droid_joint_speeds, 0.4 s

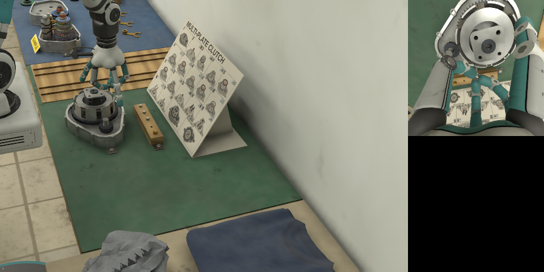R joints -32 19 126 0 35 10, 411 222 949, 0 0 -100, 92 39 0, 8, tips 0 -12 132, 95 -31 143, 7 10 132, -7 10 132, -94 -31 143. Torso joints 724. Base. Camera 62 -1268 1859, 34 74 -58, 92 -38 6

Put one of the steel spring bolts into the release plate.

[-0.10, -0.05, 0.07, 0.02, -0.02, -0.04, 1.00, 0.000, 0.000, 0.000, 0.000, 0.000, 0.000, 0.000, 0.000, 0.000, 0.000, 0.000, 0.000, 0.000, 0.000, 0.000, 0.000, 0.000, 0.000, 0.000]
